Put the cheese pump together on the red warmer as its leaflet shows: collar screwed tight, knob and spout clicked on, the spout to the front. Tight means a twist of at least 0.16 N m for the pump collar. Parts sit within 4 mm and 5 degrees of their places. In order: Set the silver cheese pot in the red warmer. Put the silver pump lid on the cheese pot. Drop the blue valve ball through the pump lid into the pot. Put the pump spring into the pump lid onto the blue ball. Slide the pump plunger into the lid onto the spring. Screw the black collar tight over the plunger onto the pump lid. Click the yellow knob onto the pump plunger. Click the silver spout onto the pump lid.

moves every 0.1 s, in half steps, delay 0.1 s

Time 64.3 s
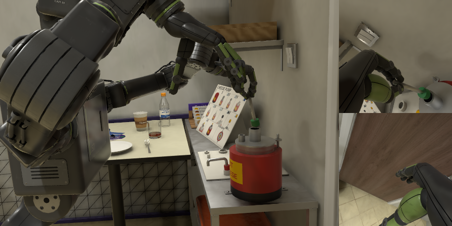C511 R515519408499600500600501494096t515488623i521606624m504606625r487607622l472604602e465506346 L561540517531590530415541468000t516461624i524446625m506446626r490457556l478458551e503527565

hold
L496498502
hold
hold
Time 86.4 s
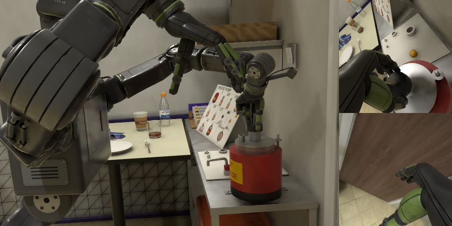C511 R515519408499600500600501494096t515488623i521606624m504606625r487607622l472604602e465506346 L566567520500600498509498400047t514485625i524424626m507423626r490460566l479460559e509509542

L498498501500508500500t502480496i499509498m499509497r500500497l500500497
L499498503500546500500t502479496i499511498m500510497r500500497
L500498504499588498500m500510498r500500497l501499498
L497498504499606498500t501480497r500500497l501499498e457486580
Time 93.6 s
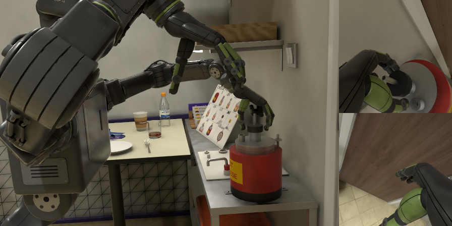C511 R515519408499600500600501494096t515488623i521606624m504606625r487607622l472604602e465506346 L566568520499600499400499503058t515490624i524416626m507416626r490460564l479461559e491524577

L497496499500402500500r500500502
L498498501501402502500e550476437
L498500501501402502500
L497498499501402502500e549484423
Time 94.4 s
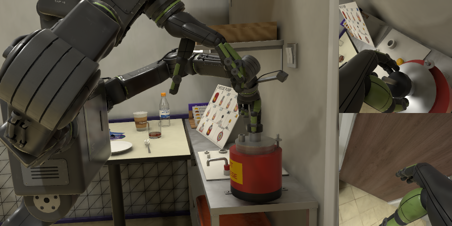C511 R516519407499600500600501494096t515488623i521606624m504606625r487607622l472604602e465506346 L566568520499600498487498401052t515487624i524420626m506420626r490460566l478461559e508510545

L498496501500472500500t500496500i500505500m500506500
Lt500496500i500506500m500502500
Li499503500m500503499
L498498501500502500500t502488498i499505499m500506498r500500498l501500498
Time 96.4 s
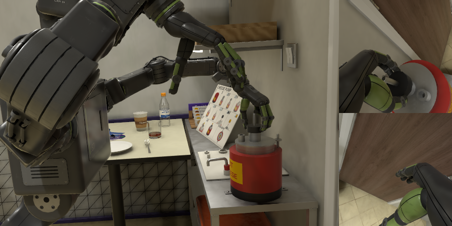C511 R515519408499600500600501494096t515488623i521606624m504606625r487607622l472604602e465506346 L566568520499600499431500573044t515483624i524424625m506425625r490458556l478458551e489524580

L497498499499560498500t500493499i500503499m500503499l500501500
L497498499499524498500t500501500i500499500m500499500r500501501l500501501
L497498499500506500500t500503500i500497500m500497500
L497498499500498500500t500505500i500495500m500495500
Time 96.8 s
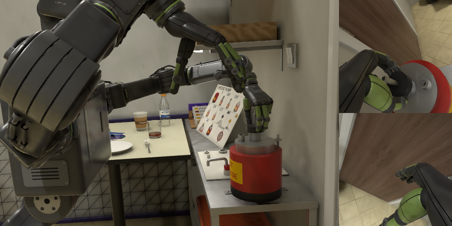C511 R516519408499600500600501494096t515488623i521606624m504606625r487607622l472604602e465507346 L566568520499600499470501595046t515485624i524423625m506424625r490458556l478459551e495531575

L497498499500464500500t500506500i500494500m500493500r500501502l501502502
L498498501500426500500t500503500m500495500r500501506l501502503
L498496501500412500500i500498500l501502504
L497496499500412500500r500500503l500500505
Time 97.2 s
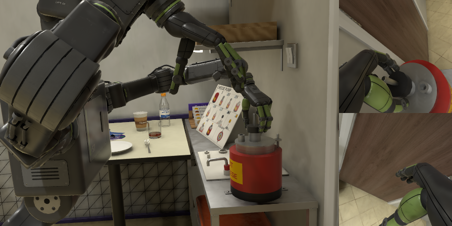C511 R516519408499600500600501494096t515488623i521606624m504606625r487607622l472604602e465507346 L566568520499600499445500584058t515490624i524417625m506417625r490460559l478460554e491531579

L497498499500412500500r500500502l500500504
L499498498500412500500r500500502
L499498498499410503500r500500502l501500502
L499498498499406503500r500500502e529472470
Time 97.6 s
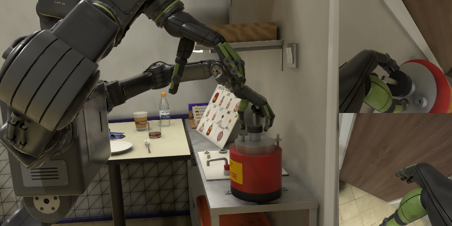C511 R515519408499600500600501494096t515488623i521606624m504606625r487607622l472604602e465507346 L566568520500600499405500532058t515490624i524417625m506417625r490460564l478461559e488527581

L498496501500404500500
L498496501500404500500r500500501
L497500499501402502500e553478435
L497500499501402502500
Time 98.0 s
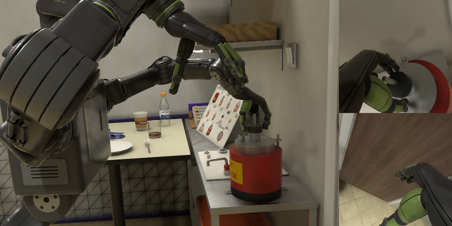C511 R515519408499600500600501494096t515488623i521606624m504606625r487607622l472604602e465506346 L566568520500600498408499462058t515490624i524417625m506417625r490460566l479461560e495522573

L497498499501402502500e550484425
L497500499500402504500e543466415
L497498499499404503500t500494500i500505500m500505500e533448409
L496496500501404502500e526454409
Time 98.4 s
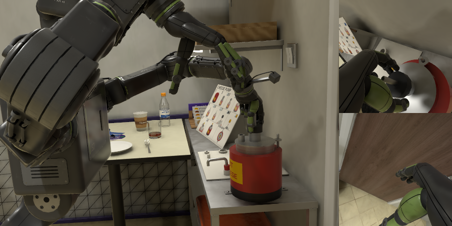C511 R516519408499600500600501494096t515488623i521606624m504606625r487607622l472604602e465506346 L566568520499600498457498410058t515490624i524417625m506417625r490460566l479461560e506516556

L496494500500426500500t500495500i500505500m500505500e518470429
L497496499500464500500t500501500i500505500m500505500
L498498501t500501500i499500500m500501500
Lt500493499i499503499m500503499r500500499l500500499
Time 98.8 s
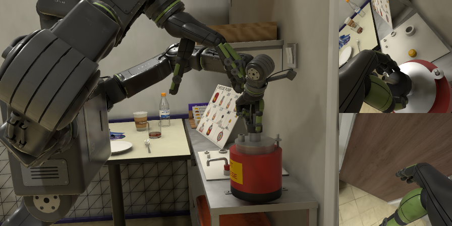C511 R516519407499600500600501494096t515488623i521606624m504606625r487607622l472604602e465506346 L566568520500600498509498400048t515485624i524422625m506422626r490460566l479461560e509509542

Lt501484498i499506499m500506498r500500497l500500497
L498498501500526500500t501479497i499509499m500509498
L499498503501570497500t501481497i499509499r500500497l501500497
L499498503501598497500t501480496i499511498m500511497r500500497l501499497e462486573
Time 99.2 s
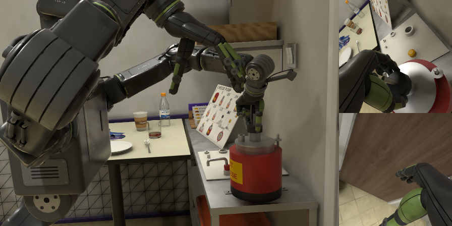C511 R516519407499600500600501494096t515488623i521606624m504606625r487607622l472604602e465506346 L566568520499600498494498400045t515483624i523423625m506423625r490460563l479461557e507508547

L497498504499608498500r500500497
L499498503499610498500r500500497l500500498e448500585
L499498503499610498500r500499497l500500498
L499498503499608498500
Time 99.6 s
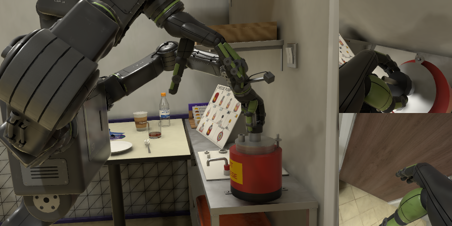C511 R515519407499600500600501494096t515488623i521606624m504606625r487607622l472604602e465506346 L566568520499600498430498429044t516483624i524424625m506424625r490460560l479460554e499507561

L498498501499606498500r499499498l500499498e450532571
L498498501501600497500
L500498500501590497500
L501498502499582498500t500480496r500499499l500499499
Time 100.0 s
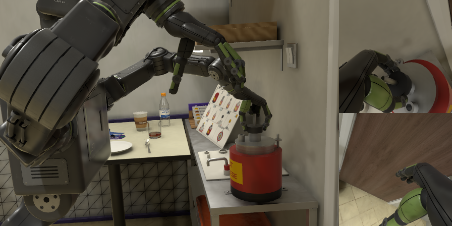C511 R515519408499600500600501494096t515488623i521606624m504606625r487607622l472604602e465506346 L566568520499600499400499509044t516483624i524424625m506423625r490459557l479459552e488516578

L501498502497580499500
L500498500499580498500
L500498500499582498500i499510499r500498499e517546498
L500498500499586498500e534564486
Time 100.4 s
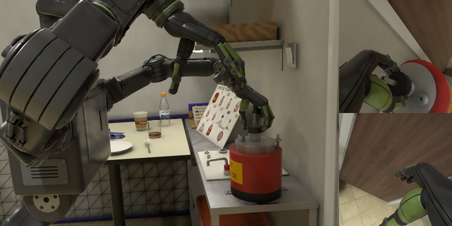C511 R515519408499600500600501494096t515488623i521606624m504606625r487607622l472604602e465506346 L566568520499600499419500559044t516483624i524424625m506424625r490458556l478458551e487521580

L497498499499592498500t500482497i499509499m500509498r500499500e547566470
L497498499499568498500t500492499i500504499m500504499r500501500
L497498499497530499500t500501500i500500499m500499500
L496498497500508500500t500503500i500498500m500498500
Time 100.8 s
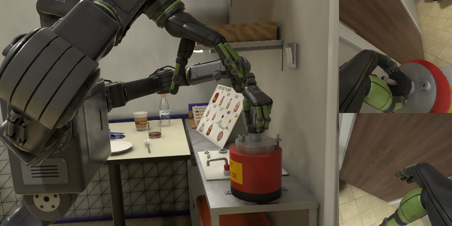C511 R516519408499600500600501494096t515488623i521606624m504606625r487607622l472604602e465506346 L566568520500600499467501594045t516483624i524423625m507423625r490457556l478458551e495532576

Lt500504500i500496500m500496500
L498498501500474500500t499505500i500494500m500494500r500501503l500501501
L498498501501432502500i500496500m500496500l501502505
L498498501500412500500r500501507l500501504
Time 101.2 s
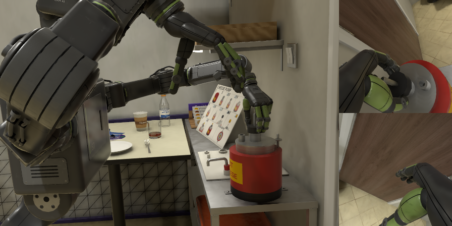C511 R515519408499600500600501494096t515488623i521606624m504606625r487607622l472604602e465506346 L566568520500600499463501593054t516488624i524419625m507419625r490458556l478459551e494532576

L497498499500412500500l500501503
L497496499498412501500r500500503l500500502e484474509
L499498498498412501500r500500502
L499498498498410501500r500500502l500500502
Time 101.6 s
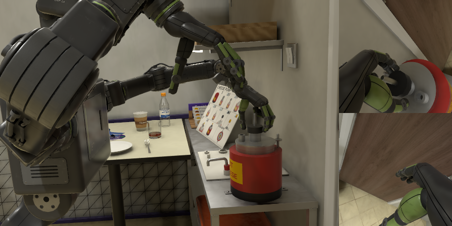C511 R515519408499600500600501494096t515488623i521606624m504606625r487607622l472604602e465506346 L566568520499600499413500550058t515490624i524417625m507417625r490459563l478460556e488528581

L499496498500406500500
L498498501501404502500r500500502l500500502
L497498499501404502500l501500501e547470447
L497498499501402502500l501500501
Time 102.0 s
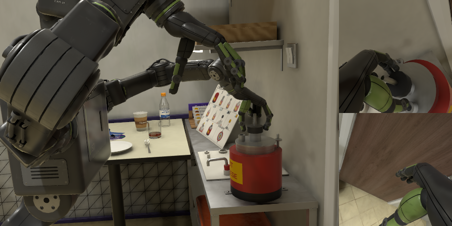C511 R515519408499600500600501494096t515488623i521606624m504606625r487607622l472604602e465506346 L566568520499600498403499474058t515490624i524417625m507417625r490459566l478460559e495522573

L497496499501402502500
L497498499501402502500l500501501
L497500499499402503500e544474422
L497502499499404503500t500495500i500505500m500505500e533450414
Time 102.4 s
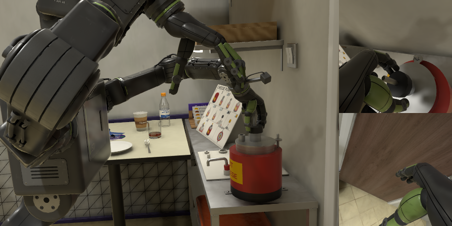C511 R515519407499600500600501494096t515488623i521606624m504606625r487607622l472604602e465506346 L566568520500600498439499421058t515490624i524417625m507417625r490459566l479461559e503520562

L496496500501404502500e525442407
L496494500501418502500t500495500i500505500m500505500e519458417
L497494499500456500500t500496500i500505500m500505500
L498498501500488500500t500496500i499500500m500505500
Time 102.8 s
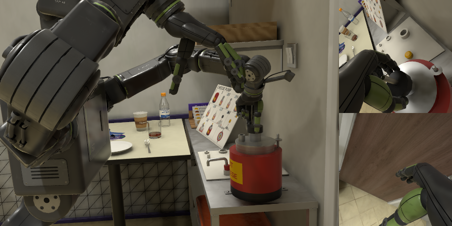C511 R515519407499600500600501494096t515488623i521606624m504606625r487607622l472604602e465506346 L566568520499600498503498400049t515486624i524422625m507422625r490459566l478461560e509510544

Lt500501500m500501500
Lt501493499i499503500m500502499r500500499l500500499
L498500501500518500500t502483497i500508499m500506498r500500497l501500498
L498500501499558498500t502474495i499513498m499511497l501499497e480484538
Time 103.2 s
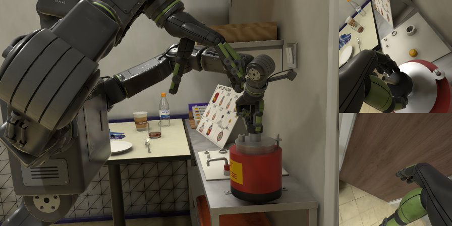C511 R515519407499600500600501494096t515488623i521606624m504606625r487607622l472604602e465506346 L566568520499600498509498400047t515485624i523422625m507423625r490459566l478461560e509509542

L499498503499592498500t502472493i499514497m499513496r500500497
L499498503499604498500t502472493i499516497m500515496r500500497l501500497
L501498502499604498500t502472493l500500498e453498580
L500498500499606498500m500514496r500500497l500500498
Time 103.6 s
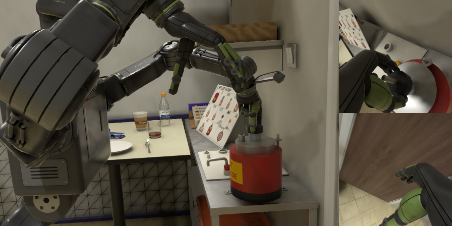C511 R515519407499600500600501494096t515488623i521606624m504606625r487607622l472604602e465506346 L566568520499600498451498413043t515482624i523423625m506425625r490459562l479461556e503507555

L499500498501606497500l500500498
L499500498499606498500r499500497l500499498e449528573
L499500498499602498500
L498500496499594498500
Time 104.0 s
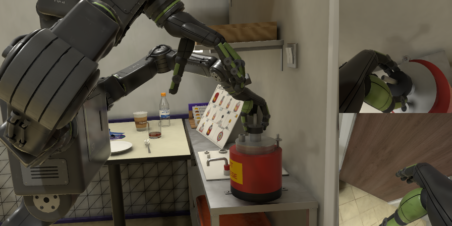C511 R515519408499600500600501494096t515488623i521606624m504606625r487607622l472604602e465506346 L566568520499600498401499484043t515482624i524424625m506425625r490459558l479460553e489512575

L498500496501586497500r500499498l500499498
L498500496501568497500
L498498496499548498500
L497498495499538498500t499471492r500498499e499508503
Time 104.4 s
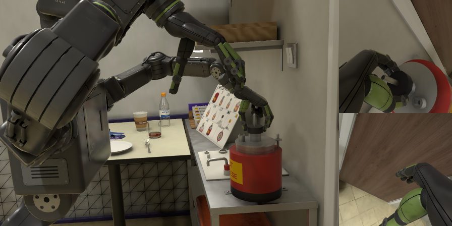C511 R516519408499600500600501494096t515488623i521606624m504606625r487607622l472604602e465506346 L567568520499600499407500536043t518483624i523423625m506426625r490459557l478459551e487518580

L496500493500536500500
L496498493500536500500t496471492l500499500
L495498491500536500500
L494498489499526498500t491472493i500517497m501511497
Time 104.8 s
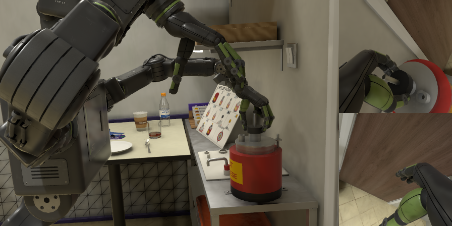C511 R516519408499600500600501494096t515488623i521606624m504606625r487607622l472604602e465506346 L567568521499600499421500561042t523482624i522423625m505427625r490457556l478458551e487521580

Lt488472492
Lt486471492m502509497
Lt485471492
Lt487475494i500514498m501508498
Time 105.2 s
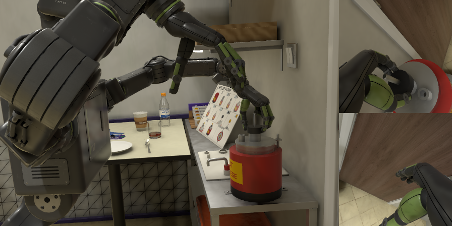C511 R516519408499600500600501494096t515488623i521606624m504606625r487607622l472604602e465506346 L567568521500600498424501565042t524482624i521423625m505428625r490457556l478458551e487521580

Lt494490498i501506499m501503499
Lt501501500i500499500m500499500
Lt501503500i500497500m500497500
Lt501504500i500495500m500496500
L495500496t497507500i501492500m501490500r500502504l501502502
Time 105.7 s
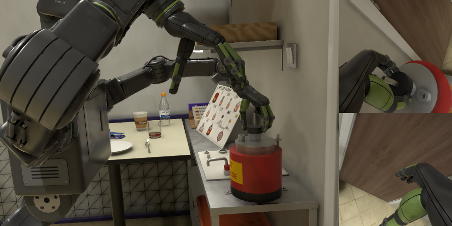C511 R515519408499600500600501493096t515488623i521606624m504606625r487607622l472604602e465506346 L567568519500600498426502567048t524486624i521421625m504425625r490457556l478458551e487521580

Lt493506500i502496500r500501504l500501502
Lt493503500m502494500r500502507l500501504
L498498501t494497500i501503500m501502500r500501507l501502507
L498484501501498502500t497492500i501502500r500501505
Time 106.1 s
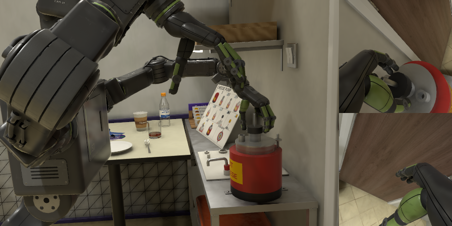C511 R515519408499600500600501493096t515488623i521606624m504606625r487607622l472604602e465506346 L566569519500600498426501567061t518491624i523416625m506416625r490459562l478460555e488521580

L498468501501496502500t498497500i501502500m500502500r500500503
L499458514502488499500i500502500
L499454532502476499500
L500468550500470500500i500501500
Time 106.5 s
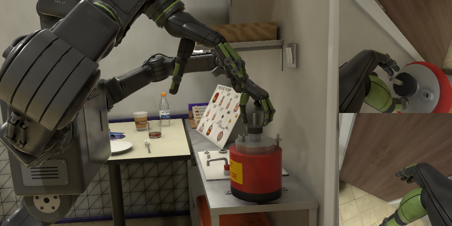C511 R516519408499600500600501494096t515488623i521606624m504606625r487607622l472604602e465506346 L567562522500600499422500562054t515487624i524418625m506418625r490460566l479461559e487519580

L500488564500468500500e473492517
L501512568500466500500
L500530566500466500500
L499546562500466500500
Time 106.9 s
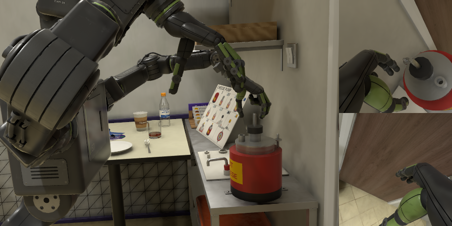C511 R515519408499600500600501494096t515488623i521606624m504606625r487607622l472604602e465506346 L567563537500600499407500537054t515488624i524419625m506418625r490460566l479461559e480519585

L499554557502466499500
L500558555503466501500
L500560555503464501500
L500566555502466499500e490512507
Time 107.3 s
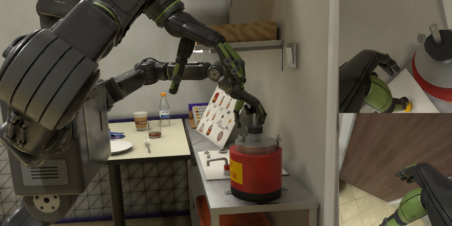C511 R515519408499600500600501494096t515488623i521606624m504606625r487607622l472604602e465506346 L568576550499600499401499511054t515488624i524419625m506418625r490460566l479461559e476524588

L500568555500466500500e492512507
L503570555500466500500
L505576554502466499500
L503580548502466499500
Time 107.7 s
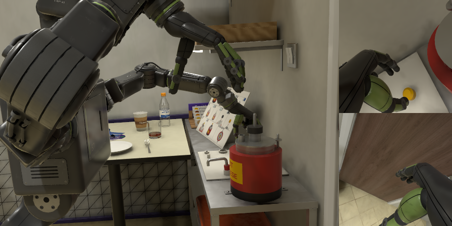C511 R515519408499600500600501494096t515488623i521606624m504606625r487607622l472604602e465506346 L569590561499600499401499489054t515488624i524419625m506418625r490460566l479461559e476526589

L502580538502468499500
L501566522502476499500
L500544509500484500500e515524494
L499522503e504514498
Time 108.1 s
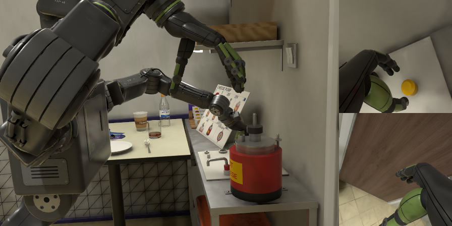C511 R516519408499600500600501494096t515488623i521606624m504606625r487607622l472604602e465506346 L570606568500600500405500468054t515488624i524419625m506418625r490460566l479461559e479532588

hold
hold
hold
hold
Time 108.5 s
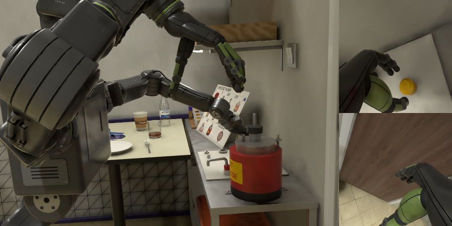C511 R515519408499600500600501494096t515488623i521606624m504606625r487607622l472604602e465506346 L570608568500600500406499466054t515488624i524419625m506418625r490460566l479461559e480533587

hold
hold
L498496496
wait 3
L499516498502498499500
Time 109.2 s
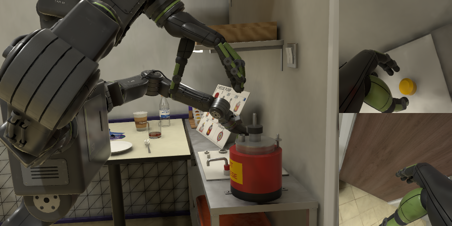C511 R515519408499600500600501494096t515488623i521606624m504606625r487607622l472604602e465506346 L570608568499600500406499466054t515488624i524419625m506418625r490460566l479461559e480533587

L499536498
L497542499
L497536499
L497520499
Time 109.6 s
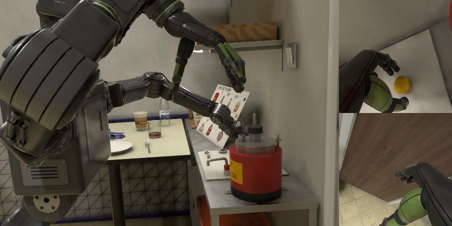C511 R516519408499600500600501494096t515488623i521606624m504606625r487607622l472604602e465506346 L570616568500600500406500466054t515488624i524419625m506418625r490460566l479461559e482536586

hold
hold
Lt500495500i500505500m500505500
hold
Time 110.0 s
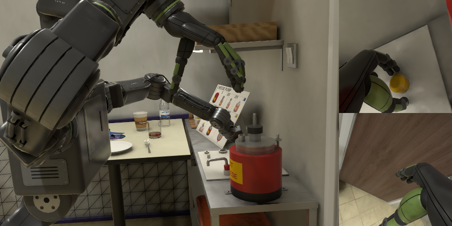C511 R515519408499600500600501494096t515488623i521606624m504606625r487607622l472604602e465506346 L570618568500600500406500465054t515487624i524419625m506418625r490460566l479461559e482537586

L497498499t500495500i500505500m500505500
Lt500496500i500505500m500505500
Lt500496500i500505500m500505500
Lt500496500i500505500m500505500
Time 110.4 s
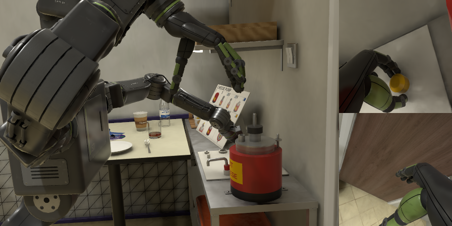C511 R515519408499600500600501494096t515488623i521606624m504606625r487607622l472604602e465506346 L570618568500600500406500465040t515481624i524426625m506426625r490460566l479461559e482537586

Lt500496500i500505500m500505500
Lt500496500i500506500m500505500
Lt500501500i500501500m500505500
Lt500492499i499504499m500503499r500500499
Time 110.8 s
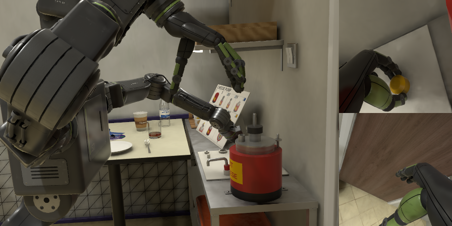C511 R515519408499600500600501494096t515488623i521606624m504606625r487607622l472604602e465506346 L570618568500600500406500465033t515479625i524431626m506431626r490460566l479461559e482537586

Lt502475493i498511497m500509496r500500497l500499498
Lt504461485i498518494m500516492l501500497
L499494498t504459483i498521493m499518492r500500497l501500497
L499480498t504460483i497523492m499520491r500500497l501500497
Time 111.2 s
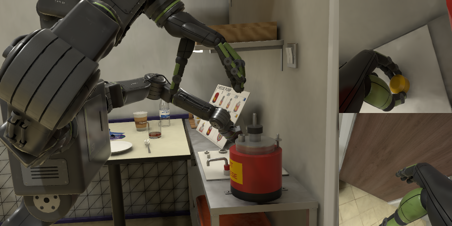C511 R515519408499600500600501494096t515488623i521606624m504606625r487607622l472604602e465506346 L570618568500600500406500465029t516476624i524431625m506432625r490460564l479461557e482537586

L500460496499498498500r500500497
L497436486r500500497l500500498
L497416474500496500500r500500497l500500498e492468502
L499406464
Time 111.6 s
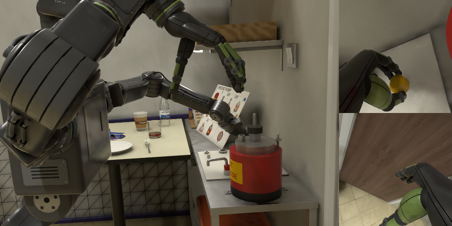C511 R516519408499600500600501494096t515488623i521606624m504606625r487607622l472604602e465506346 L570608566501600500407500464029t515476624i524431625m505432625r490460560l479461554e480535587

L497404461500496500500r500499498l500499498
L498404462
L497404465501496502500
L497402465r499499499l500499499e509460488
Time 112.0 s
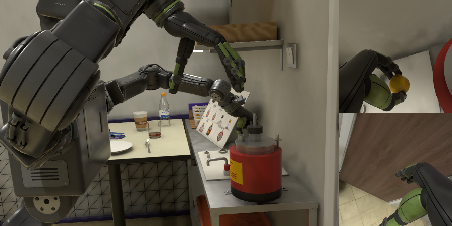C511 R515519408499600500600501494096t515488623i521606624m504606625r487607622l472604602e465507347 L570587558501600500408501462029t515476624i524431625m505432625r491459558l479460552e480528587

L497402465498496501500
L498404462
L496408459500496500500r500499499l500499499
L496410450
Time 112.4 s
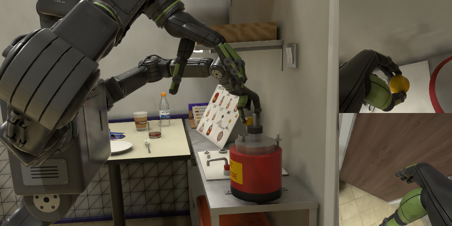C511 R515519408499600500600501494096t515488623i521606624m504606625r487607622l472604602e465506346 L569566550500600500409500459029t515476624i524431625m505432625r490458557l478459551e482520584

L495418441500496500500e523456467
L493430429e526454461
L492446418500496500500e531460456
L492468413e534468454
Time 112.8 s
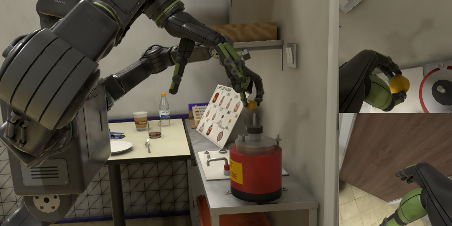C511 R515519408499600500600501494096t515488623i521606624m504606625r487607622l472604602e465506346 L568550536500600500410500457029t515476624i524431625m505432625r490458556l478458550e486511577

L492488418500498500500e532476455
L492506439500498500500
L494514464498498501500
L497508486
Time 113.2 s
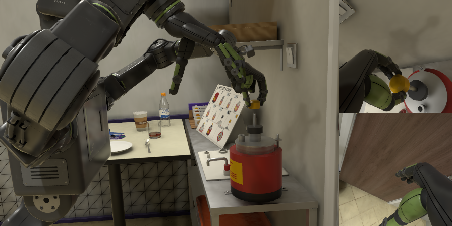C511 R516519407499600500600501494096t515488623i521606624m504606625r487607622l472604602e465506346 L566549521500600500411500455029t515476624i524431625m505432625r490458556l478458550e493506568

hold
hold
hold
L497500499
hold
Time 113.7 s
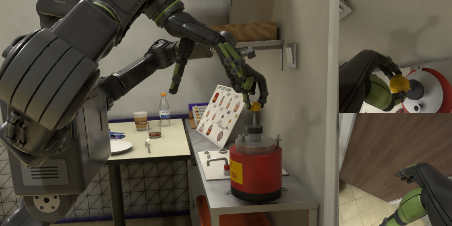C511 R515519408499600500600501494096t515488623i521606624m504606625r487607622l472604602e465506346 L566550520500600499411500455029t515476624i524431625m505432625r490458556l478458550e494506568

L498502501
L498506501499500498500
L498510501498500496500
L498510501
